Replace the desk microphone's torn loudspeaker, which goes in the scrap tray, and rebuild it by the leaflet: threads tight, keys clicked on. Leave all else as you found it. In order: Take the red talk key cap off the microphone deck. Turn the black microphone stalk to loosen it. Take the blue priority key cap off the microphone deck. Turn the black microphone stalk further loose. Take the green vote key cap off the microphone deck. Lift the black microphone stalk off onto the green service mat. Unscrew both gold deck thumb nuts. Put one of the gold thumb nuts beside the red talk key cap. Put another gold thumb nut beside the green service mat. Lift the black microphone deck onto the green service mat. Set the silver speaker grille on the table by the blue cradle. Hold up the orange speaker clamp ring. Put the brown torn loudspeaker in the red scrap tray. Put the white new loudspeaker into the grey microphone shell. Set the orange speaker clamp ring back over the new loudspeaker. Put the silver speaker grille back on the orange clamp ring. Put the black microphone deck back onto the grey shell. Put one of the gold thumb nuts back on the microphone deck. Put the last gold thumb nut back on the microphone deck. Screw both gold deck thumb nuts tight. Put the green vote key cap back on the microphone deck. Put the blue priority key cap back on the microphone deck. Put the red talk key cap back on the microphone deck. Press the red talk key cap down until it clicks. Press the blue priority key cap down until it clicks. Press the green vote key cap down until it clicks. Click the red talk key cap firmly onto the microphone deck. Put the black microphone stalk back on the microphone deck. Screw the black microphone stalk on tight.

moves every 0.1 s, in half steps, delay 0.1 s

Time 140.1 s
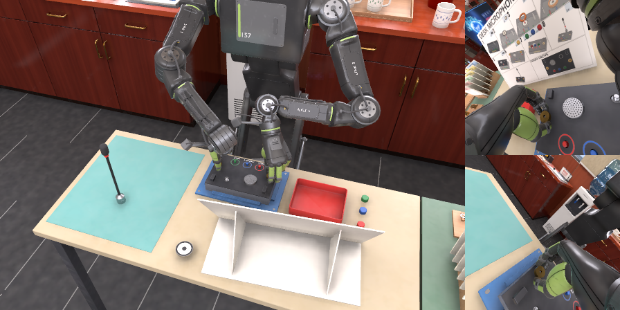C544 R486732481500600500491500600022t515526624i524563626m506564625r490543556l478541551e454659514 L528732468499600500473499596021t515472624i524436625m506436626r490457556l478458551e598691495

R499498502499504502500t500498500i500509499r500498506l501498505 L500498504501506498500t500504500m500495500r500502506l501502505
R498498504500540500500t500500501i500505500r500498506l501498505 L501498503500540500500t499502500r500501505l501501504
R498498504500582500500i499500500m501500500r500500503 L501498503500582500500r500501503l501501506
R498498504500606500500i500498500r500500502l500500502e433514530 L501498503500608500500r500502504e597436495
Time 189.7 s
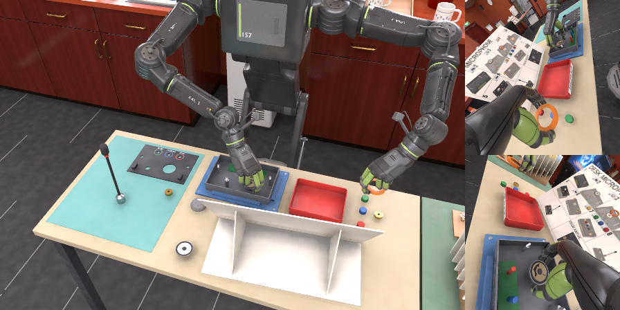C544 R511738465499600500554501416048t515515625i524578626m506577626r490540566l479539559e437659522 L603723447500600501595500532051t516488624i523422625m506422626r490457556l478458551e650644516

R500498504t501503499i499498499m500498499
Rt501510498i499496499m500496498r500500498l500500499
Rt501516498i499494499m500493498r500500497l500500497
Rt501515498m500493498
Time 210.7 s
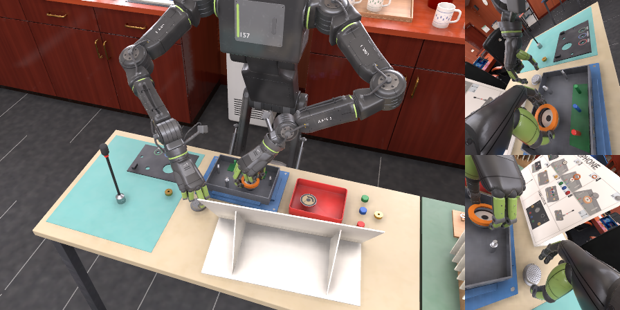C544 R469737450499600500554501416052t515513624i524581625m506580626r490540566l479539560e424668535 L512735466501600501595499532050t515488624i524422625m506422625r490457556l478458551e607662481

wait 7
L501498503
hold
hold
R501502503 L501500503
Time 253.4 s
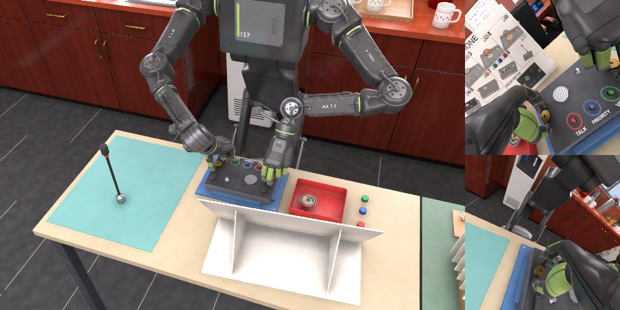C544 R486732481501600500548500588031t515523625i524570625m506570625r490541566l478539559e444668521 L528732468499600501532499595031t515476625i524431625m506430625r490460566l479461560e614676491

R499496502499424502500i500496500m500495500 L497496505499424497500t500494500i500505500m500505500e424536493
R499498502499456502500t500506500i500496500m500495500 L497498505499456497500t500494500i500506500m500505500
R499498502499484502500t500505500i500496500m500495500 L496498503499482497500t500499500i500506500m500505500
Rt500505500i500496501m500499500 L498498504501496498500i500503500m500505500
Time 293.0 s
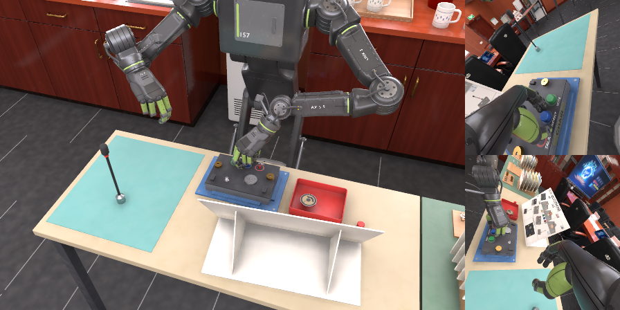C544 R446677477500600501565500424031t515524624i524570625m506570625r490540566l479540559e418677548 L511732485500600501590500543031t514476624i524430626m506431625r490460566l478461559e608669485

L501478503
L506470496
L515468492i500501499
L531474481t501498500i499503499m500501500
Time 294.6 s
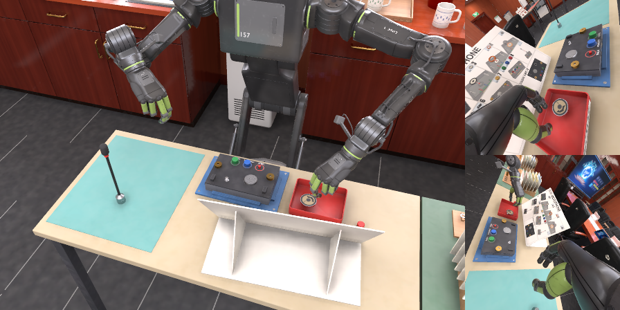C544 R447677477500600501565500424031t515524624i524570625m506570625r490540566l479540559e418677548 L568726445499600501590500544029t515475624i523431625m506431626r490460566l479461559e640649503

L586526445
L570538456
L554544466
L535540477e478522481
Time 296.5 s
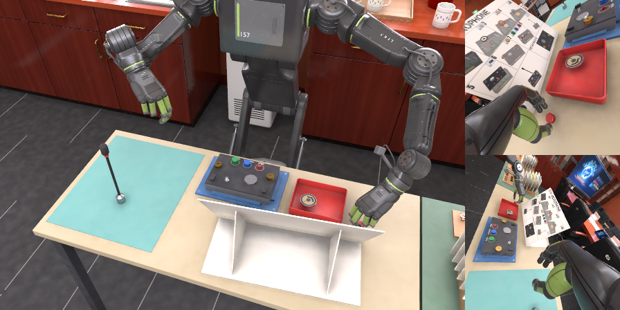C544 R447677477500600501565500424031t515524624i524570625m506570625r490540566l479540559e418677548 L592739428499600501590500543029t515475624i523431625m506431626r490460566l479461559e636656499

L496516503
L498514504
L499508502t500494500i500503501m500506500
L499502502
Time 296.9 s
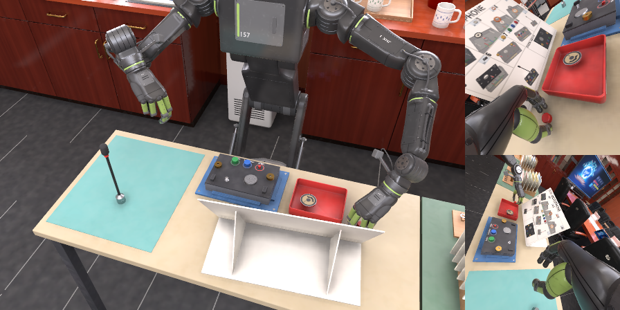C544 R447677477500600501565500424031t515524624i524570625m506570625r490540566l479540559e418677548 L592743429499600501590500543029t515475624i523431625m506431626r490460566l479461559e634658499

L498500504i500504500m500506500
Lt500496500i500506500m500506500
Lt500496500i500506500m500506500
Lt499500500i500505500m500501499
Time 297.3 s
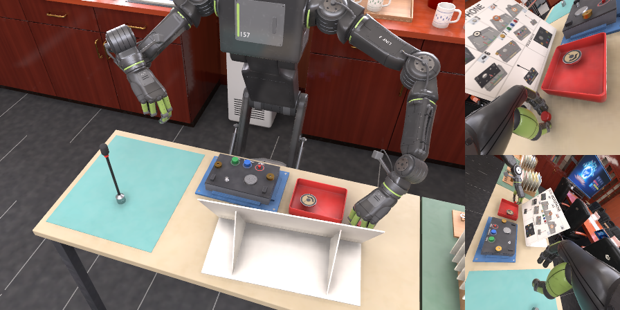C544 R447677477500600501565500424031t515524624i524570625m506570625r490540566l479540559e418677548 L592744428499600501590500544018t515470625i523435626m506438626r490460566l479461559e634659499

L501500503t500498499i500502499m500503499
Lt500492498i500503499m500504498r500500499l500500499
Lt501488497i499504499m500506498r500500497l501500497
L499498502i499504499
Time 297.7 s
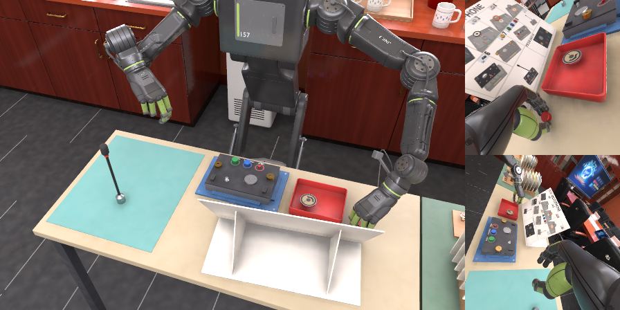C544 R447677477500600501565500424031t515524624i524570625m506570625r490540566l479540559e418677548 L592744428499600501590500543016t515470625i524438626m506439626r490460566l479461559e634659499

L499494502r500500497
L498486504t501490497i499505498r500500497l501500498
L499476502l500500498
L499472502r500500497l500500498
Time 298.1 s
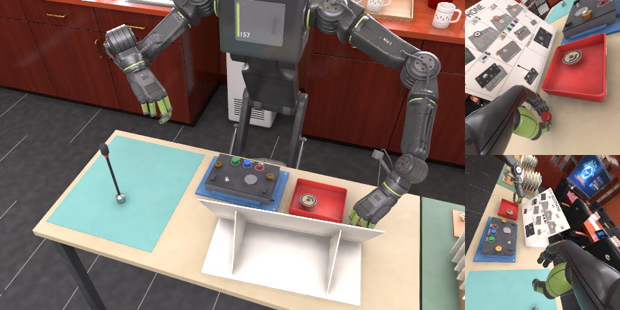C544 R447677477500600501565501424031t515524624i524570625m506570625r490540566l479540559e418677548 L592743429499600501590500543015t515469625i524438626m507439626r490460562l479461556e634658499

L499474502r500500497l500500498
L498484504
L499492502r500499498l500499498
hold
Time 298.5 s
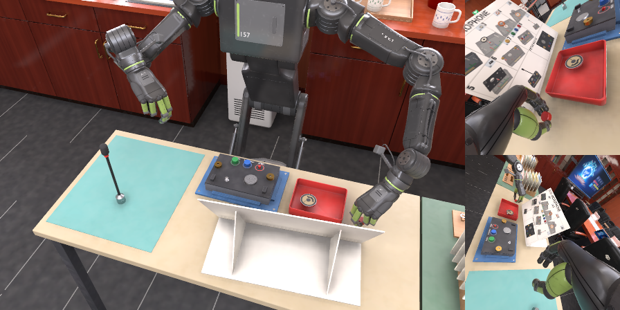C544 R447677477500600501565500424031t515524624i524570625m506570625r490540566l479540559e418677548 L592739429499600501590500543015t515469624i524438625m507440626r490460559l479461554e636656500

hold
L489482508r500499498l500499499
L476468518
L461454530
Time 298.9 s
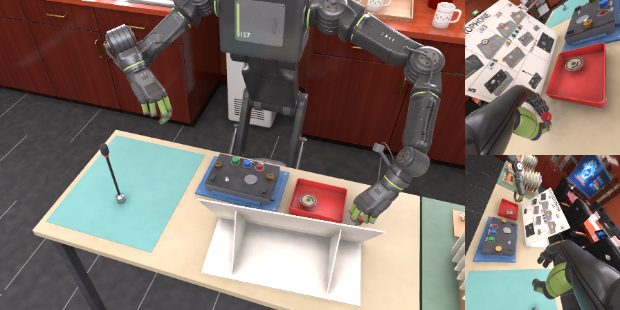C544 R447677477500600501565501424031t515524624i524570625m506570625r490540566l479540559e418677548 L590736429499600501590500543015t515469624i524438625m507440626r490459557l478459552e636656500

L445446542r499498499l500499499
L429452553e514470509
L416466560
L406480568
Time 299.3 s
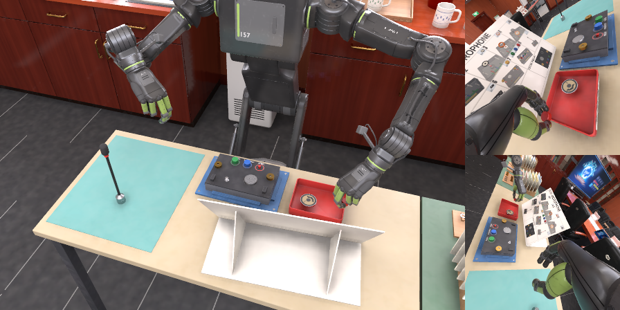C544 R447677477500600501565500424031t515524624i524570625m506570625r490540566l479540559e418677548 L577727439500600501590500543015t516469624i524438625m507440626r490457556l478458551e640649503

L399492574
L393496577502500501500
L392498579
L393498577
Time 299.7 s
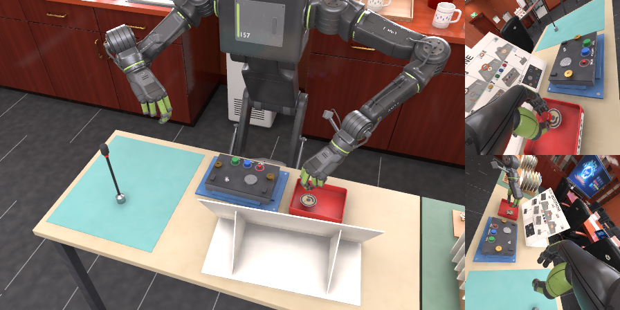C544 R447677477500600501565501424031t515524624i524570625m506570625r490540566l479540559e418677548 L555725455500600501590500543015t516469624i524438625m507440626r490457556l478458551e639649501

L398498576e455520459
L405496570
L412496565
L424498557
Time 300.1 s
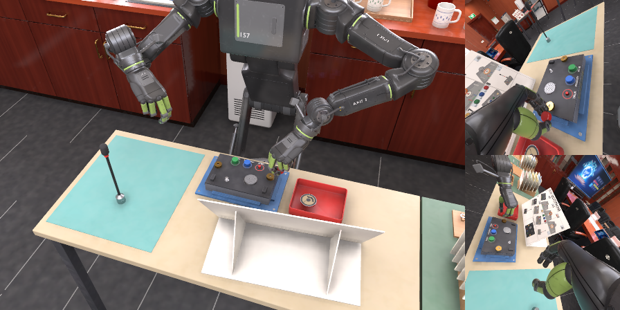C544 R447677477500600501565500424031t515524624i524570625m506570625r490540566l479540559e418677548 L534725471500600502590499543015t516469624i524438625m507440626r490457556l478458551e630653493

L438500548
L455506534
L472512522
L486516511
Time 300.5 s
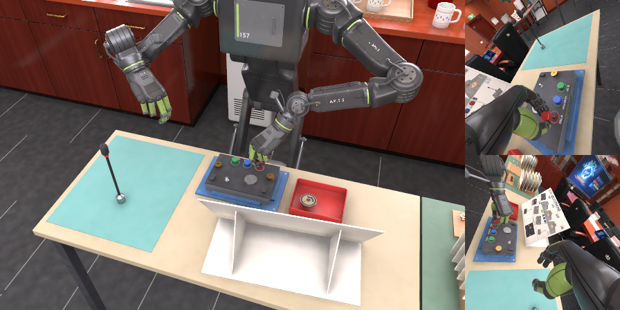C544 R446677477500600501565500424031t515524624i524570625m506570625r490540566l479540559e418677548 L522726479500600502590499543015t516469624i524438625m507440626r490457556l478458551e619660487

L497516505
hold
hold
hold
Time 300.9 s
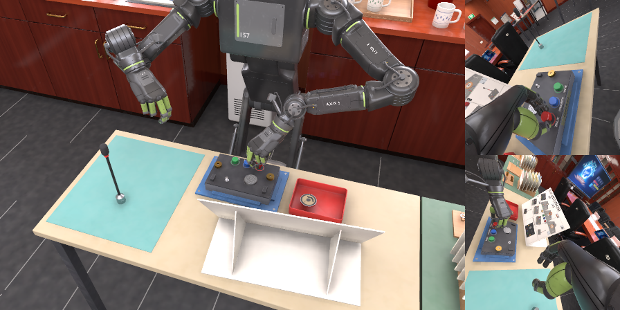C544 R447677477500600501565500424031t515524624i524570625m506570625r490540566l479540559e418677548 L520729481500600502590499543015t516469624i524438625m507440626r490457556l478458551e617663487

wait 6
L502500501
hold
hold
hold
L501502503
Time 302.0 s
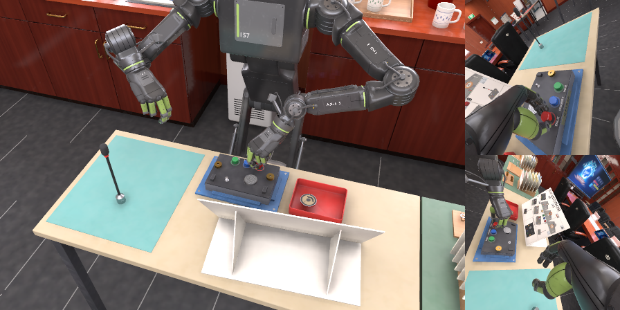C544 R446677477500600501565500424031t515524624i524570625m506570625r490540566l479540559e418677548 L520729480500600502590499543015t516469624i524438625m507440626r490457556l478458551e617663487

L503506504
L503506504
L502504501
L500506500498500499500
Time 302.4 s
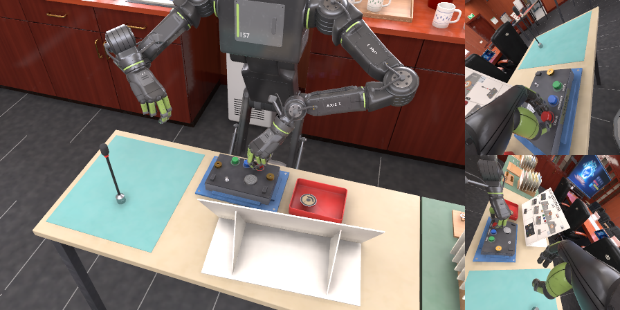C544 R447677477500600501565500424031t515524624i524570625m506570625r490540566l479540559e418677548 L521730481500600502590499543015t516469624i524438625m507440626r490457556l478458551e618663487

L499506502
hold
hold
hold
L501500503t500495499i500502500m500503499
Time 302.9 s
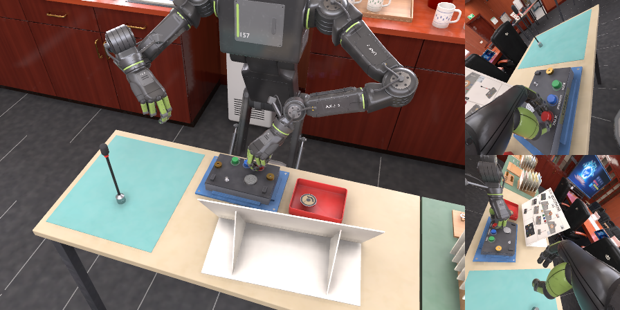C544 R446677477500600501565500424031t515524624i524570625m506570625r490540566l479540559e418677548 L520732481500600501590499543015t516469624i524438625m507440626r490457556l478458551e617664487

L502502501t500501500i500501500m500501500
Lt500502500i500498500m500498500
Lt500504500i500496500m500495500
Lt500507500i500492500m500490500r500501502l500501501
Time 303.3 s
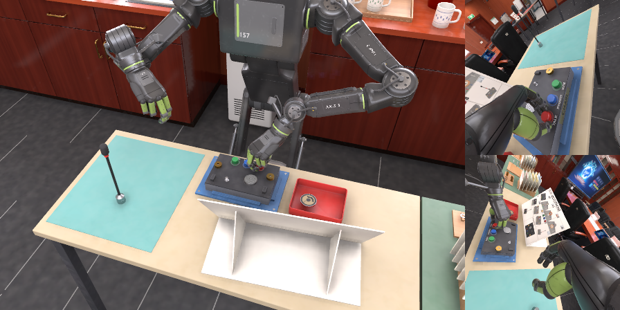C544 R446677477500600501565500424031t515524624i524570625m506570625r490540566l479540559e418677548 L520732480500600501590499543018t516471625i524437626m507438626r490457556l478458551e617664487

Lt500505500m500492500r501503503l501503503
Li500497500r500502506l500501504
Lt499500500m500499500r500501504l501501503
L501496503l501501506
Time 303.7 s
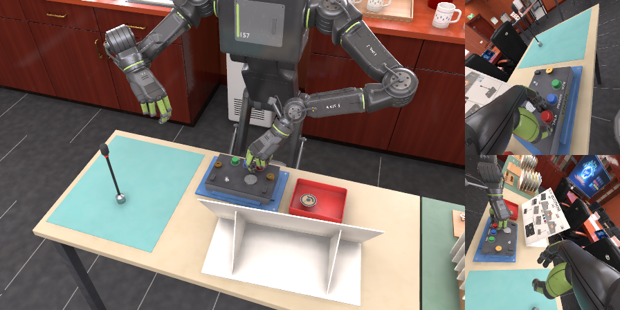C544 R447677477500600501565500424031t515524624i524570625m506570625r490540566l479540559e418677548 L521732480500600501590499543031t516476625i524430626m507430626r490460560l478460554e617664487

L501486503r500499504
L497474501500496500500e498488495
L494470495500482500500r500500502e493492492
L490476489500468500500r500500502e484504492
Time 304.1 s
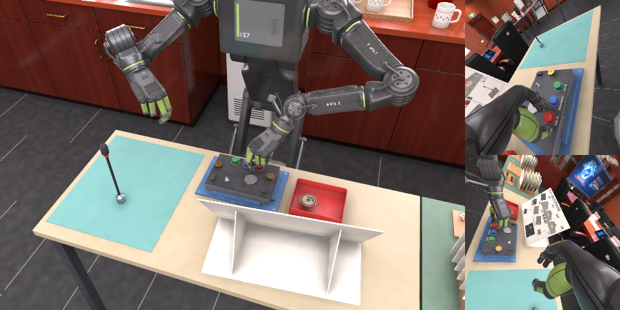C544 R447677477500600501565500424031t515524624i524570625m506570625r490540566l479540559e418677548 L520729480500600501589499546031t515476625i524431626m507430626r490459564l479461559e617663487

L487488485500456500500r500501501e472522493
L486498482500450500500e466530493
L489506486500460500500e468526494
L494510490498474499500
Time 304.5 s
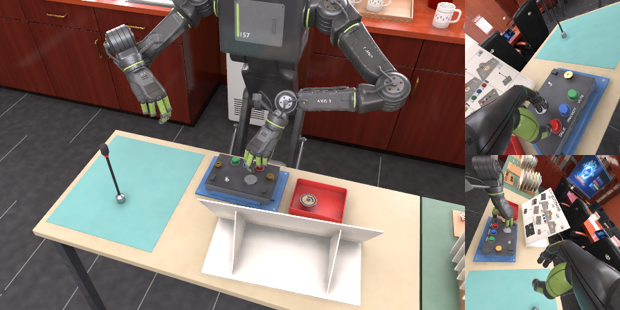C544 R446677477500600501565500424031t515524624i524570625m506570625r490540566l479540559e418677548 L517727477500600502569499572030t515476625i524431626m507430626r490460566l479461559e612667486

L497510496498488499500r500500501
L500508500
L501508503
L503512504
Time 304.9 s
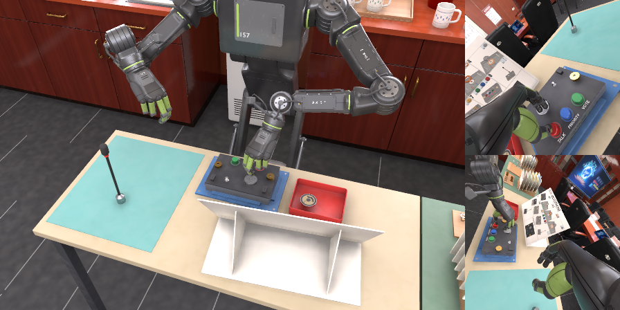C544 R447677477500600501565500424031t515524624i524570625m506570625r490540566l479540559e418677548 L517729475500600501563499578031t514477625i524431626m507430626r490460566l479461559e609670485

Lt501499500
L504510502
L502502501t502499500
L498494504
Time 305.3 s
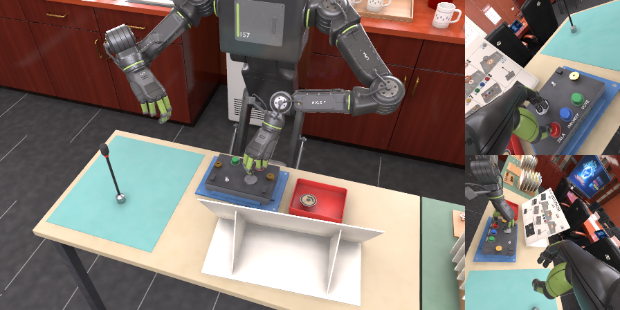C544 R446677477500600501565500424031t515524624i524570625m506570625r490540566l479540559e418677548 L517729476500600502563498577031t514476624i524431626m507430626r490460566l479461559e609670485

L485488508
L472484513
L464490516
L464500516t499500500
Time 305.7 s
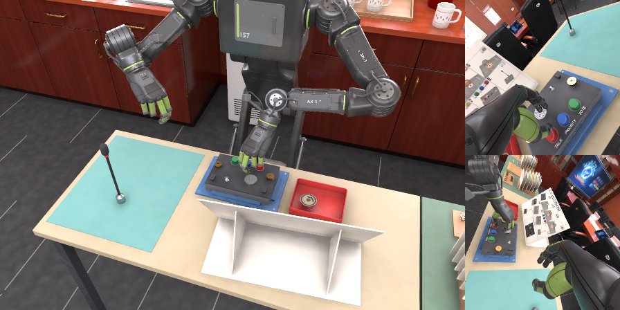C544 R447677477500600501565500424031t515524624i524570625m506570625r490540566l479540559e418677548 L513727477500600501563499577030t516475624i524431626m507430626r490460566l479461559e605670484

L473506511
L483508508
L494508504
L501508503
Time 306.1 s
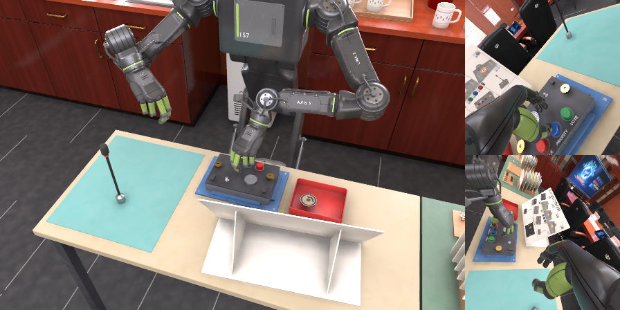C544 R446677477500600501565500424031t515524624i524570625m506570625r490540566l479540559e418677548 L507728479500600501564499577030t515475624i524431626m507430626r490460566l479461559e599673483

L504508502
L504510502
Lm500501499
Lt500501500
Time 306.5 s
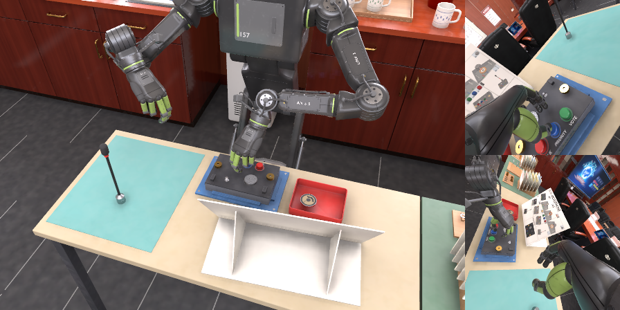C544 R446677477500600501565500424031t515524624i524570625m506570625r490540566l479540559e418677548 L507729479500600501564499577029t515475624i524431626m507430626r490460566l479461559e598674483

L504498502
L499490502e495492496
L486484507e482492491
L472484513
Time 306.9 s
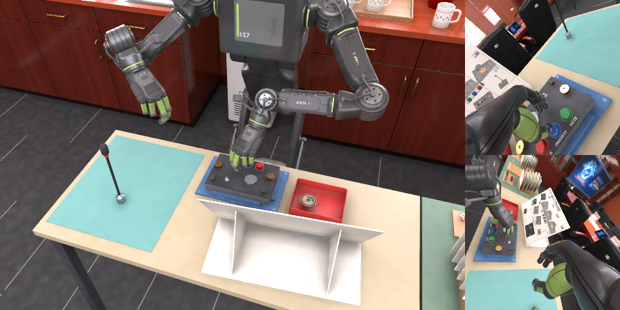C544 R446677477500600501565500424031t515524624i524570625m506570625r490540566l479540559e418677548 L506728479501600501563499577029t515476624i524431626m507431625r490460566l479461559e598673483

L464492516
L465500514
L474506512
L485508508
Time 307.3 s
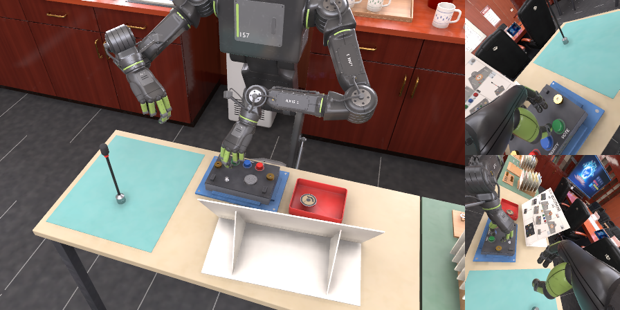C544 R446677477500600501565500424031t515524624i524570625m506570625r490540566l479540559e418677548 L498727482500600501564499577029t515476624i524431626m507431625r490460566l479461559e590674482

L494508504
L501508503
L504508502
L504510502
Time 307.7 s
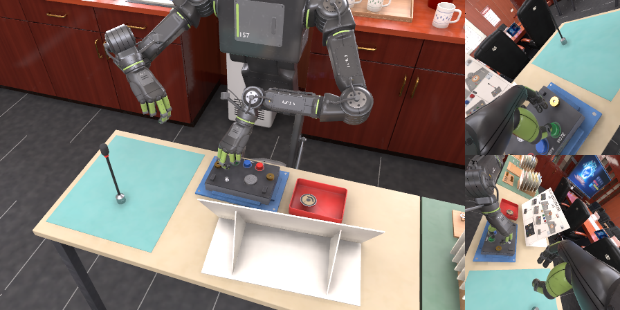C544 R446677477500600501565500424031t515524624i524570625m506570625r490540566l479540559e418677548 L497729483500600501564499577029t515475624i524431626m507431625r490460566l479461559e588676482

hold
L504506502t500501501
L504496502
L504484502
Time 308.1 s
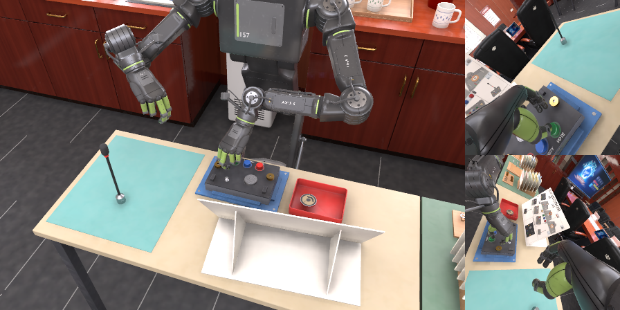C544 R446677477500600501565500424031t515524624i524570625m506570625r490540566l479540559e418677548 L497729483500600501564499577029t515475624i524431626m507431625r490460566l479461559e588676482

L502474501
L502474501
hold
hold
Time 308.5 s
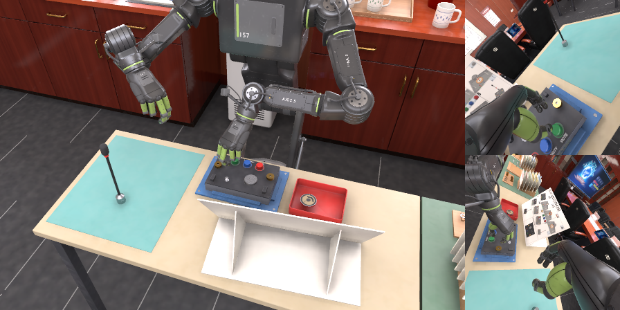C544 R446677477500600501565500424031t515524624i524570625m506570625r490540566l479540559e418677548 L497725483500600501564499577030t515476625i524431626m507431625r490460566l479461559e588674481

hold
hold
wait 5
L500504500e499496497
L499510497
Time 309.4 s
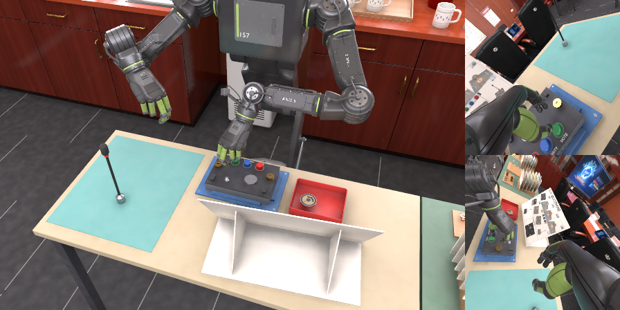C544 R446677477500600501565500424031t515524624i524570625m506570625r490540566l479540559e418677548 L497725483500600501564499577030t515476625i524431626m507431625r490460566l479461559e588674481

L498514499
L501514503
L502512501
L502510501
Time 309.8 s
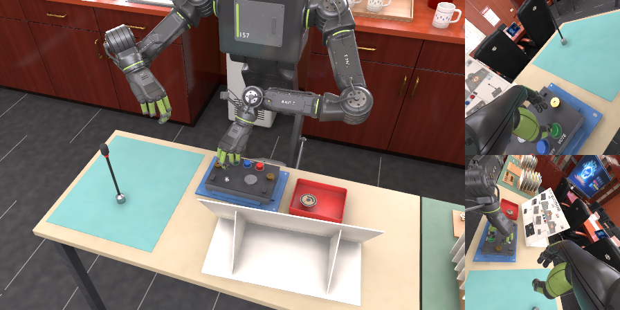C544 R446677477500600501565500424031t515524624i524570625m506570625r490540566l479540559e418677548 L497728482500600501564499577030t515476625i524431626m507431625r490460566l479461559e587675482

L502508501
L504512502
L504514502t501499500
L504512502
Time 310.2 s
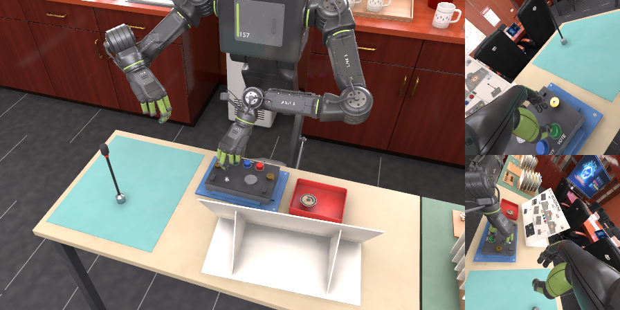C544 R446677477500600501565500424031t515524624i524570625m506570625r490540566l479540559e418677548 L496729482500600501564499577030t514476625i524431626m507431625r490460566l479461559e588675482

L504504500t501499500
L509496500
L522488495
L536482490
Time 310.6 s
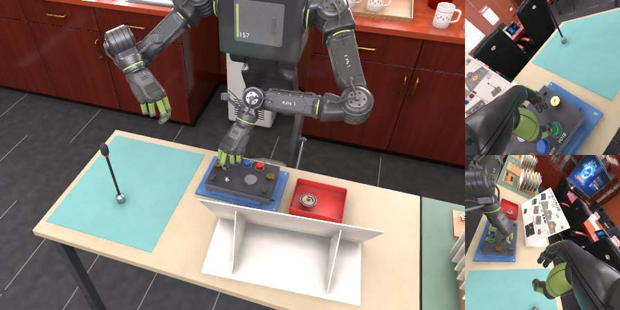C544 R446677477500600501565500424031t515524624i524570625m506570625r490540566l479540559e418677548 L498729482501600502564498577029t515475625i524431626m507431625r490460566l479461559e588675482

L552486485e553480501
L560494480e564478506
L562500481e564482510
L556502484e558484512
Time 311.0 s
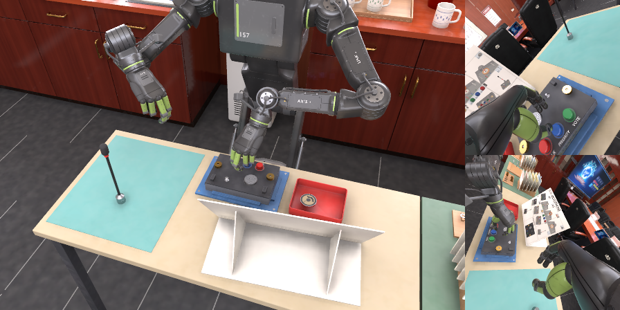C544 R446677477500600501565500424031t515524624i524570625m506570625r490540566l479540559e418677548 L507727478500600501563499577029t515475625i524431626m507431625r490460566l479461559e599672482

L541506488
L526508492
L512510497
L503510499
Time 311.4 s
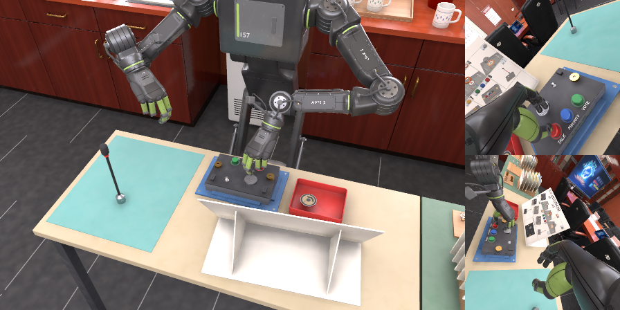C544 R447677477500600501565500424031t515524624i524570625m506570625r490540566l479540559e418677548 L517729475500600501564499577029t515475625i524431626m507431625r490460566l479461559e608670485

L499512502
L501514503
L504516502
L504514502
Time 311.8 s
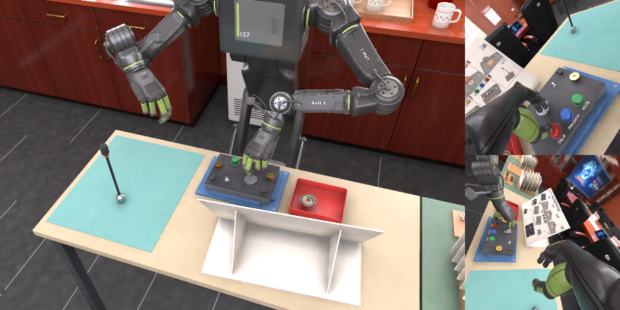C544 R447677477500600501565500424031t515524624i524570625m506570625r490540566l479540559e418677548 L516729475500600501564499577030t514476624i524431626m507431625r490460566l479461559e608670485

L504504502
L504494502
L502482501
L501474503
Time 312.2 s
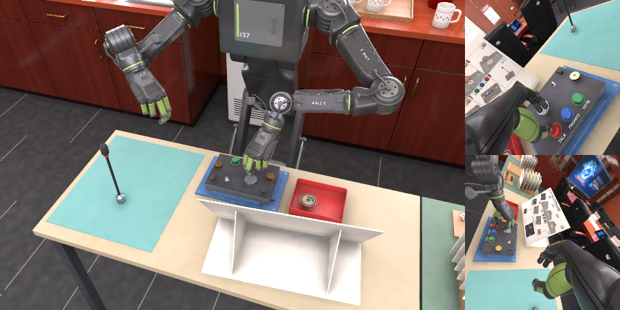C544 R446677477500600501565500424031t515524624i524570625m506570625r490540566l479540559e418677548 L517728475501600502564498577029t515475624i524431626m507431625r490460566l479461559e609670485

L500482504
hold
hold
L500498500
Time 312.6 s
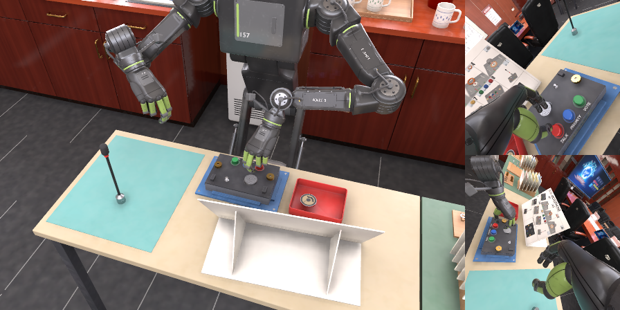C544 R446677477500600501565500424031t515524624i524570625m506570625r490540566l479540559e418677548 L517725475500600501564499577029t515475624i524431626m507431625r490460566l479461559e609668485

hold
hold
hold
L500504504
L501510507
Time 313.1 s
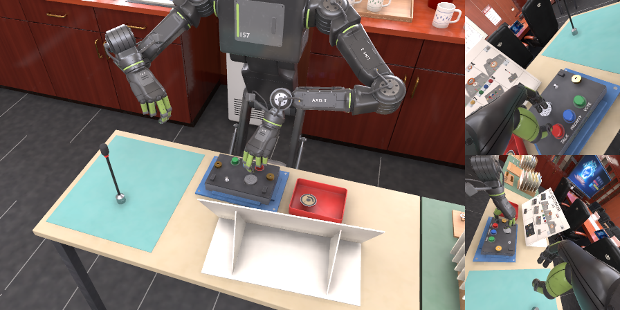C544 R446677477500600501565500424031t515524624i524570625m506570625r490540566l479540559e418677548 L516725475500600501564499577029t515475624i524431626m507431625r490460566l479461559e609668485

L500514504
L501512503
L501512503
L502510501
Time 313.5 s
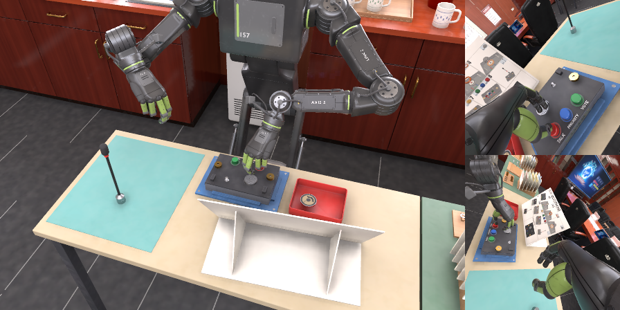C544 R446677477500600501565500424031t515524624i524570625m506570625r490540566l479540559e418677548 L516729476500600501564499577029t515475624i524431626m507431625r490460566l479461559e609670485

L502512501
L502516501
L504518502
L504516502
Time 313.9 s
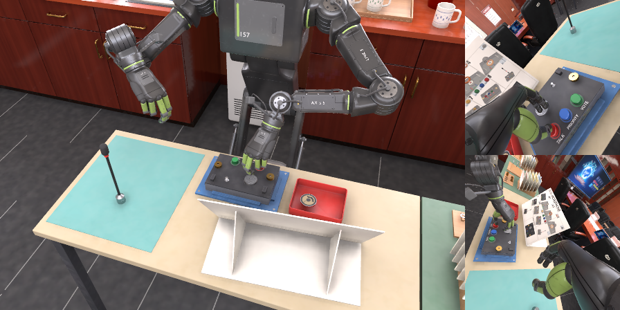C544 R447677477500600501565500424031t515524624i524570625m506570625r490540566l479540559e418677548 L516729476500600501564499577030t514476624i524431626m507431625r490460566l479461559e608671485

L504506502
L504496502e504492497
L504484502
L502476501
